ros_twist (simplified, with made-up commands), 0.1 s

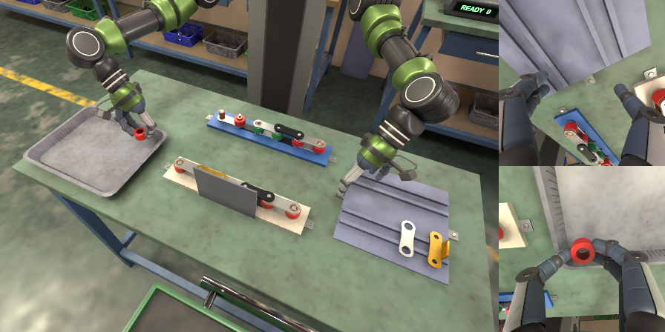R 401 -343 904, 0 -1 -100, -24 -97 1, 28, tips 0 -23 145, 12 22 147, -12 22 146. L 467 250 911, -3 1 -100, 65 -76 -3, 98, tips 0 58 146, 12 -57 147, -12 -57 147. Base. Camera 884 43 1439, -62 -9 -78, -18 98 2

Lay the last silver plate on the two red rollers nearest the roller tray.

right_twist: {linear: {x: -0.125, y: 0.184, z: 0.046}, angular: {x: 0.05, y: -0.05, z: 0.56}}
right_gripper: {position: 0.013}
right_thumb: {thumb_x: 0.000, thumb_y: 0.000, thumb_z: 0.000}
right_index: {index_x: 0.000, index_y: 0.000, index_z: 0.000}
right_middle: {middle_x: 0.000, middle_y: 0.000, middle_z: 0.000}
left_twist: {linear: {x: 0.115, y: 0.124, z: -0.015}, angular: {x: 0.00, y: -0.01, z: 0.69}}
left_gripper: {position: 0.098}
left_thumb: {thumb_x: 0.000, thumb_y: 0.000, thumb_z: 0.000}
left_index: {index_x: 0.000, index_y: 0.000, index_z: 0.000}
left_middle: {middle_x: 0.000, middle_y: 0.000, middle_z: 0.000}
cmd_vel: {linear: {x: 0.000, y: 0.000}, angular: {z: 0.00}}
